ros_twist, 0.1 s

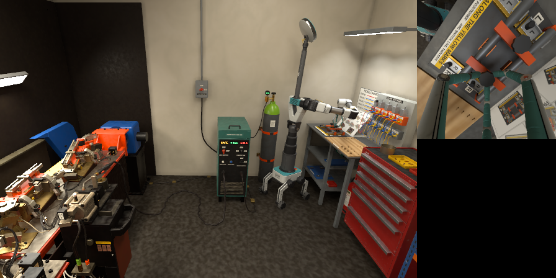R 535 -172 942, 0 0 -100, 97 -26 0, 32, tips 0 -21 198, 20 12 199, -19 13 199. Base. Camera -2081 -1892 1830, 43 83 -36, 89 -46 0

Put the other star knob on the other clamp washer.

twist: {linear: {x: 0.000, y: 0.000, z: 0.000}, angular: {x: 0.00, y: 0.01, z: -1.94}}
gripper: {position: 0.017}
thumb: {thumb_x: 0.000, thumb_y: 0.000, thumb_z: 0.000}
index: {index_x: 0.000, index_y: 0.000, index_z: 0.000}
middle: {middle_x: 0.000, middle_y: 0.000, middle_z: 0.000}
cmd_vel: {linear: {x: 0.000, y: 0.000}, angular: {z: 0.00}}
